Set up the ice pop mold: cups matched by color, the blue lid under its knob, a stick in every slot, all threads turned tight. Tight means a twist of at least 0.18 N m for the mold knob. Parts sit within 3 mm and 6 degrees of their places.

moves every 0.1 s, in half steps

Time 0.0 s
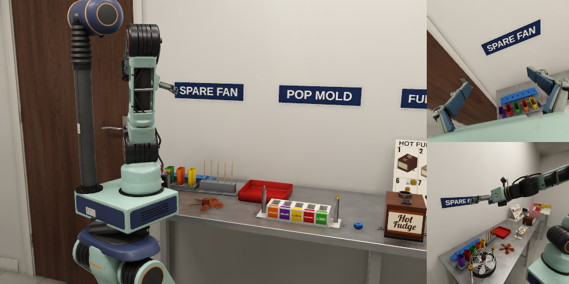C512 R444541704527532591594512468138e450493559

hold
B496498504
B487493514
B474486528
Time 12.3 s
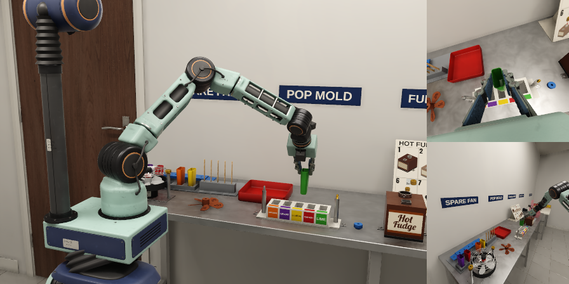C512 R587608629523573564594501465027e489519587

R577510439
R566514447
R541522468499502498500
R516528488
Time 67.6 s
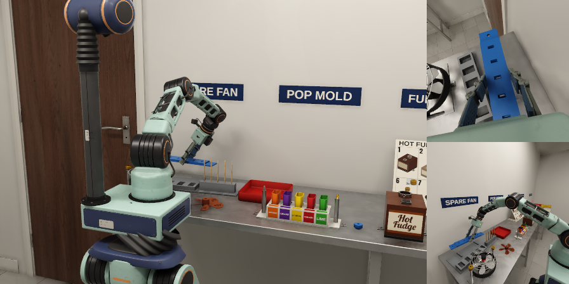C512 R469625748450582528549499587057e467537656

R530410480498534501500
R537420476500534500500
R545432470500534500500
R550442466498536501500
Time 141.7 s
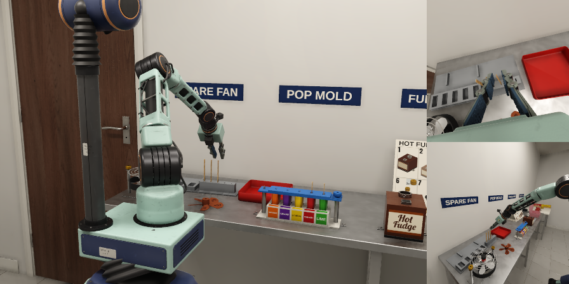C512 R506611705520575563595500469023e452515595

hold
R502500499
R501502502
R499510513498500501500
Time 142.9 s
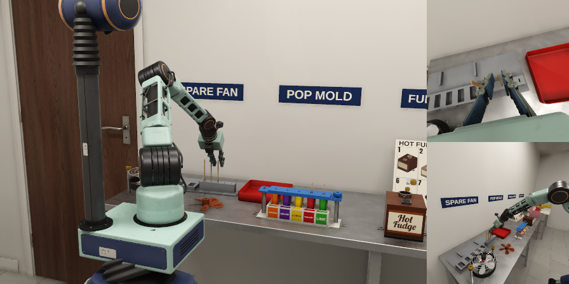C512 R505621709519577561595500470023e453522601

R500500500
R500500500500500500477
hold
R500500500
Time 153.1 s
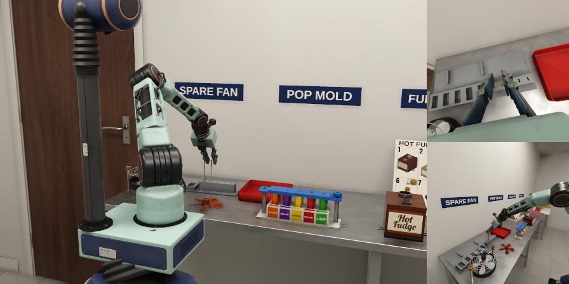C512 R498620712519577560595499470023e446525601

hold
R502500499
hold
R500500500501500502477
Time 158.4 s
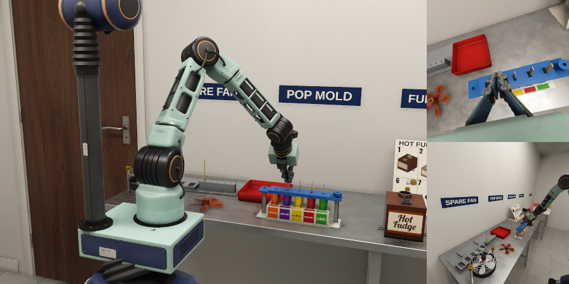C512 R570617632523575561593500464001e490504576

R499516498
hold
hold
hold
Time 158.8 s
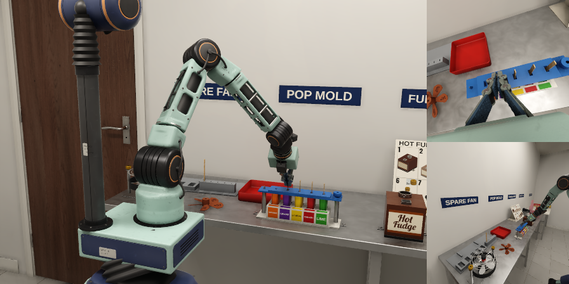C512 R570619632523575561593500464001e491505577

R500500500500500500510
R501500502500500500509
hold
R500500500
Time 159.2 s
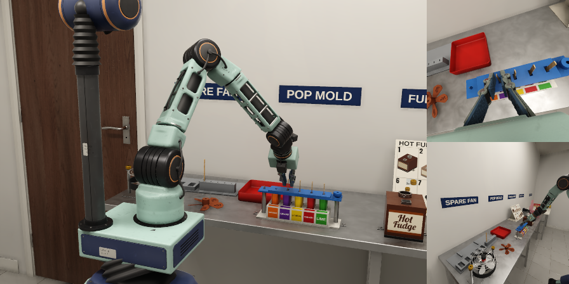C512 R570619632523575561593500464015e491505577

R500496500
R500478500
R497460502
R485454513
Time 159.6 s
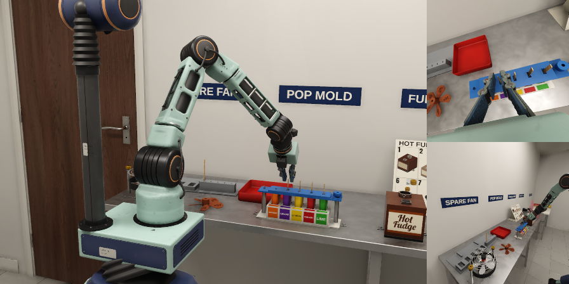C512 R569613633524575561593500464015e489503574

R469460532
R451472551
R436484564500500500503
R429490572e458494506
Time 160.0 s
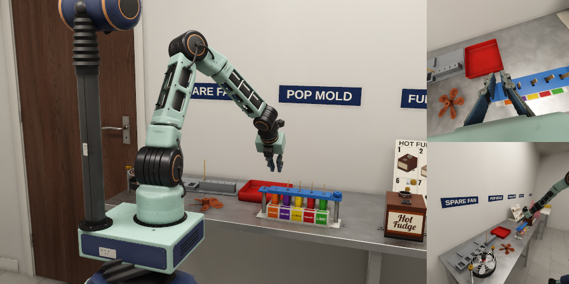C512 R558608645523575561593500464018e481499571

R429492572500498500505
R428494575
R430496573
R425498574
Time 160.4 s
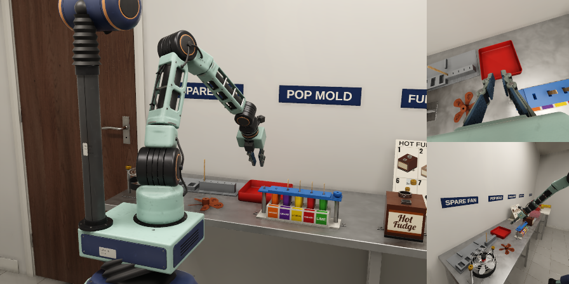C512 R542607661523576561594500465020e473499574

R425498574500498500503
R425496574
R425498574498498501500
R425500574498496501500
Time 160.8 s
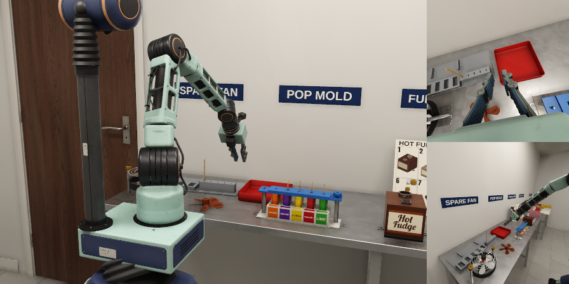C512 R525606677522576561594500466023e465501579

R427504573498494501500
R427506570498496501500
R424508573
R424508573500498500500
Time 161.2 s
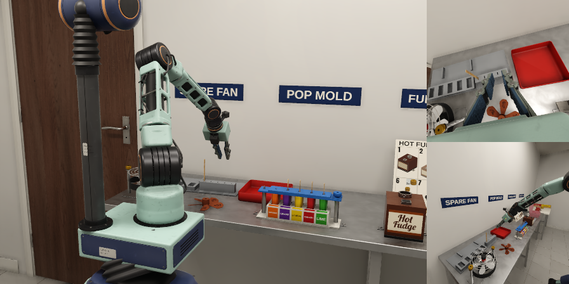C512 R509608693520577560595500469023e454508587

R427508573
R429508569
R433508564
R449508549500498500500
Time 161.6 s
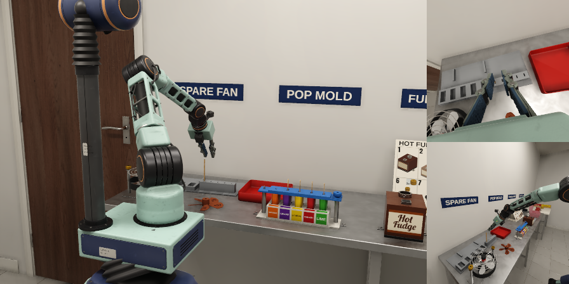C512 R494610708520577560595500470023e442518595

R466508535
R485504516
hold
hold
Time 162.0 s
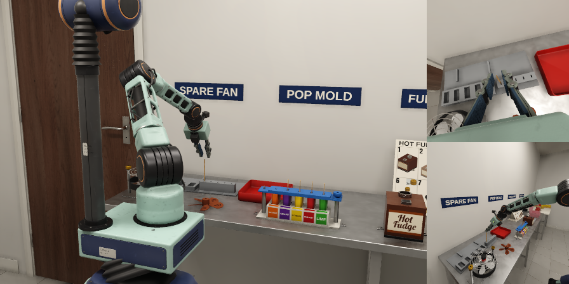C512 R491611711519577560595500470023e439522597

hold
hold
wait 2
R502500499
hold
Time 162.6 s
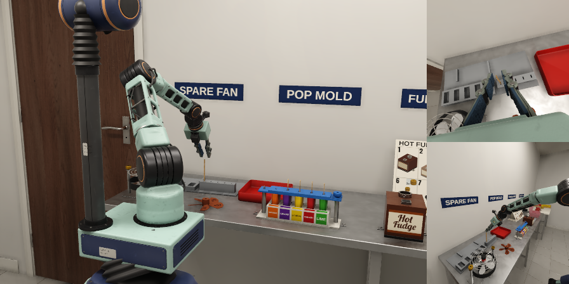C512 R491611711519577560595500470023e439522597

hold
hold
R498512511
R495524521
R496534518
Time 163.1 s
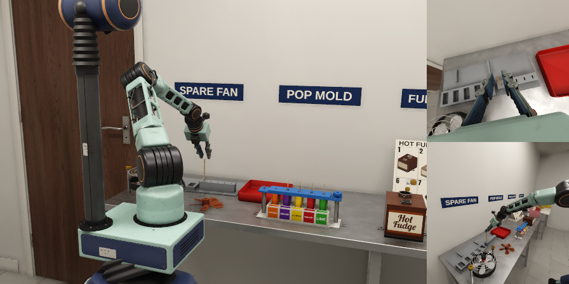C512 R491613713519578560595500470023e439524599

R497534510
R500530503
R500528500
R500516500
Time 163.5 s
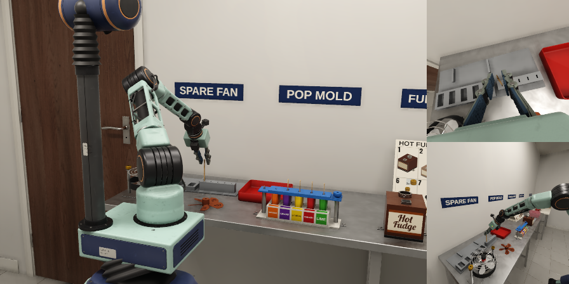C512 R490620714519577560595500470023e440527602

hold
hold
R499500498500500500477
hold
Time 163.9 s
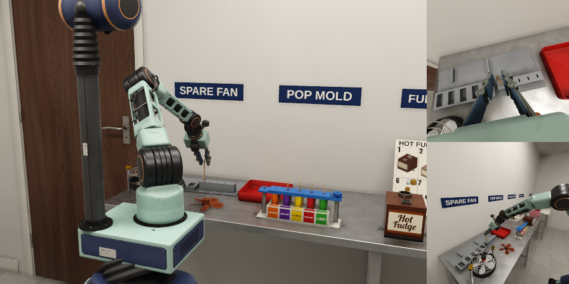C512 R490621714519577560595500470022e440527602

R500500500
hold
hold
hold
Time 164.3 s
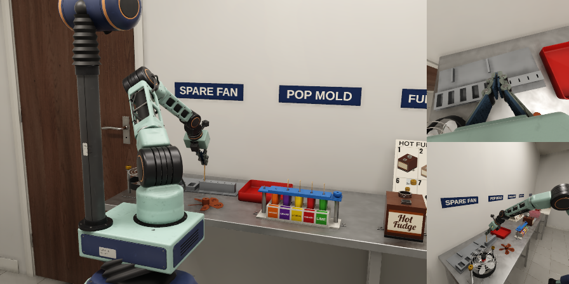C512 R490621714519577560595500470001e441527602

hold
hold
R500482500
R500464500
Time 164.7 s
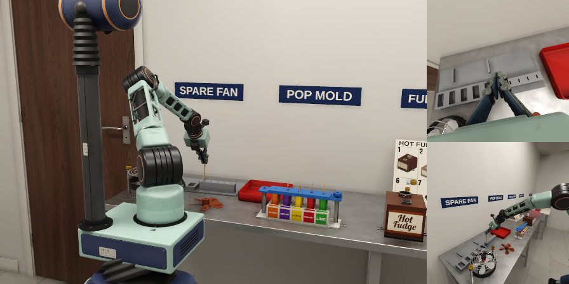C512 R490618714519577561595500470001e440527601

R500454500
R503454498
R517454485
R535458470
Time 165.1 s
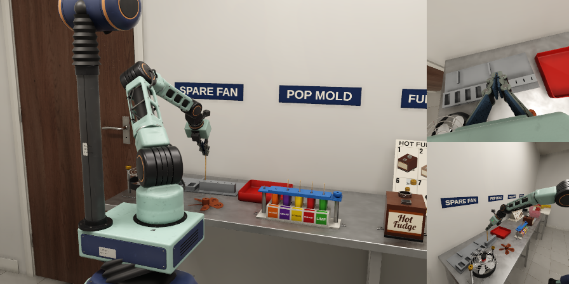C512 R493608712519577561595500470001e439523598

R556464452
R567468439
R574472431500502500500
R577474429
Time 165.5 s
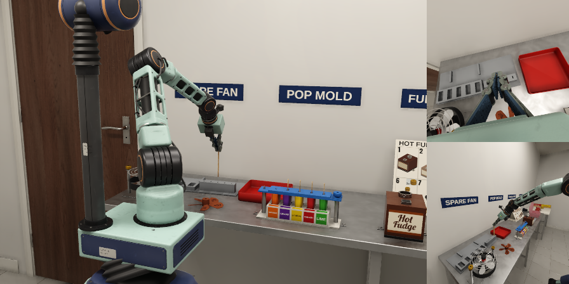C512 R508601698520577561595500470001e448512590

R575476433
R576476432
R578476431
R577478432500502500500
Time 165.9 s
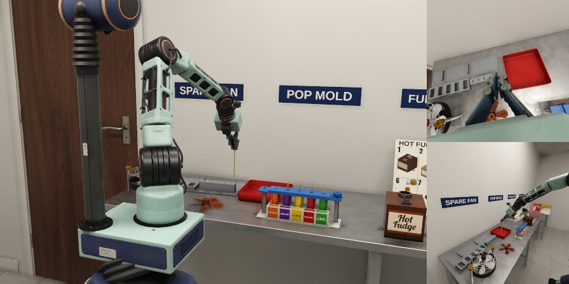C512 R524596683520577561595500469001e458504582

R575478430
R574478431500502500500
R573478434500502500500
R567482439500504500500
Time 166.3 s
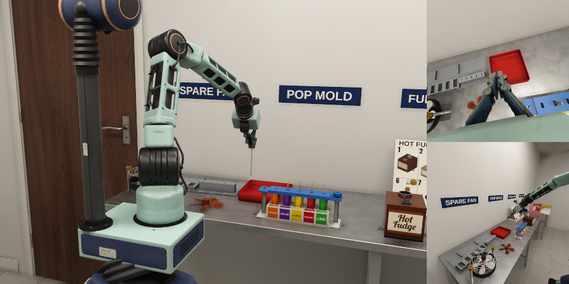C512 R541591668521576561595500468001e466499574

R567484436502504499500
R569486428e523490478
R566488417500502500500
R554494414
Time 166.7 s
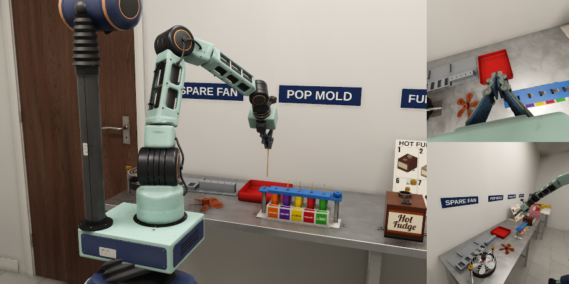C512 R555588652522576561594500466001e471496568

R540500409500504500500
R526506417
R513516446500502500500
R506524474
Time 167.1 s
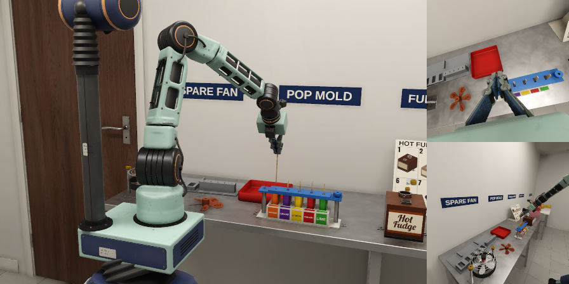C512 R560590637523575562594501465001e475493561

R501518494499502498500
hold
R499500498500500500500
hold
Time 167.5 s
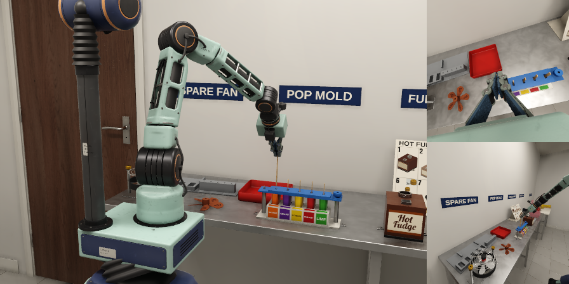C512 R560592636524575561593500464001e475493561

hold
R500506500
R501514502
R501520502
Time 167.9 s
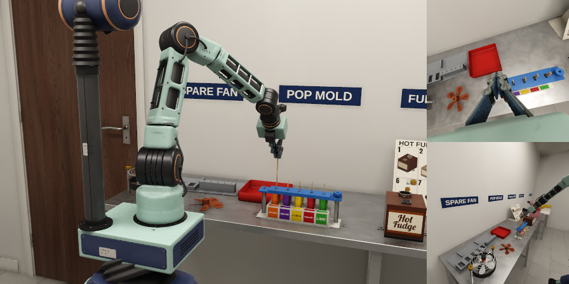C512 R560594636524575561593500464001e475494562

R498524501
R498538501
R502550499
R500560500
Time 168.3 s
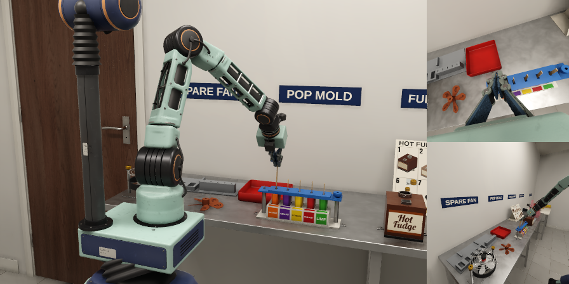C512 R560603636524575561593500464001e478496566

R500564500
R500564500
R500558500
R500546497
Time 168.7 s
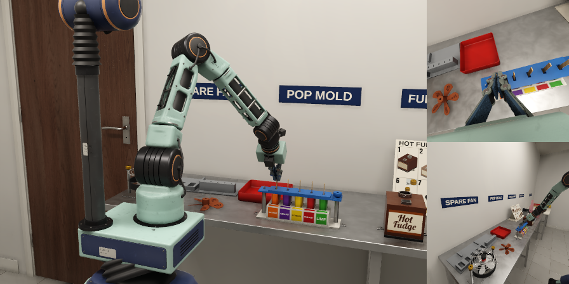C512 R560617636523575561593500464001e483501574

R499532498
R499516498
R500504500
hold
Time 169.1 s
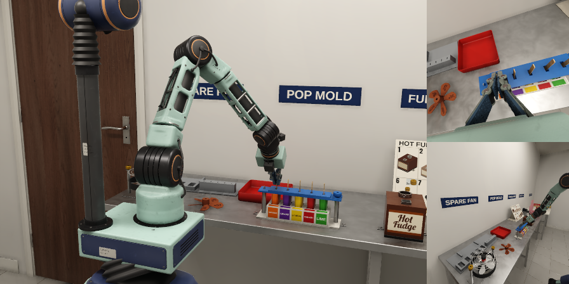C512 R560619636524575561593500464001e485503577

hold
R500502500500500500510
R500502500500500500509
R500500500
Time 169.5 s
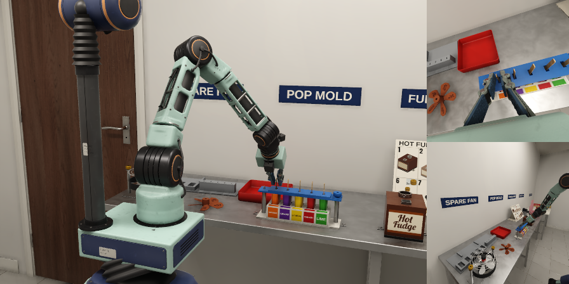C512 R560620636524575561593500464016e485503577

hold
R500488500
R500470500
R500448497
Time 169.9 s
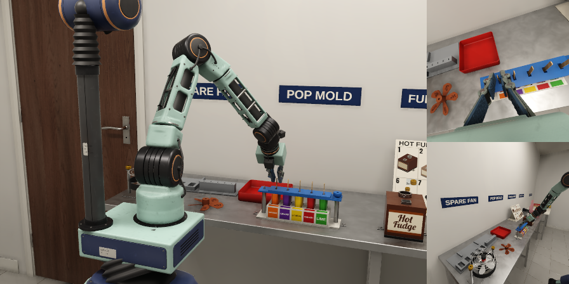C512 R560615636524575561593500464015e484501575

R499428491
R493420483
R488420474
R489434471
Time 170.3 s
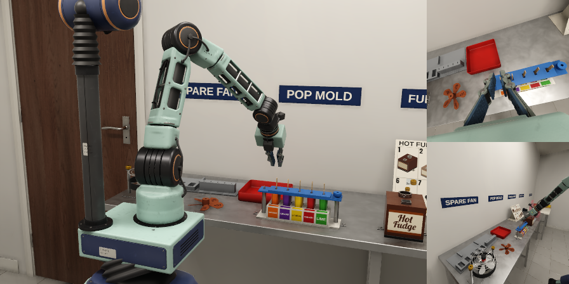C512 R558598632524575562593500464015e477494561

R492456476
R496476488
R499490496
hold
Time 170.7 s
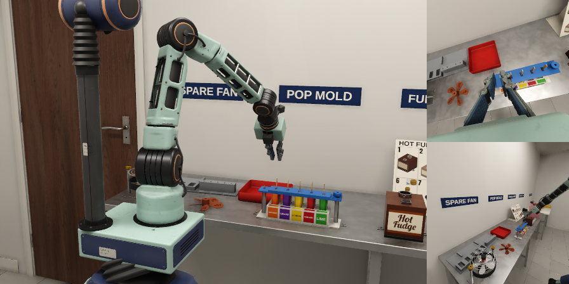C512 R557593629524575561593500464015e475491554

hold
hold
hold
hold
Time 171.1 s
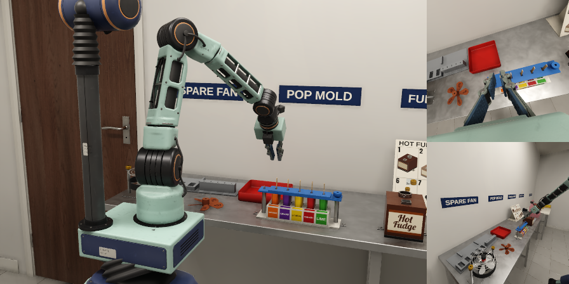C512 R557593629524575561593500464015e475491554

hold
hold
hold
hold
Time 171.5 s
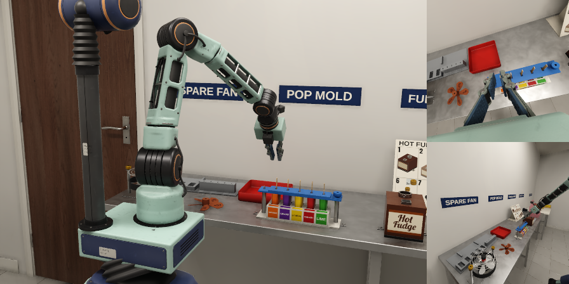C512 R557593629524575561593500464015e475491554

done
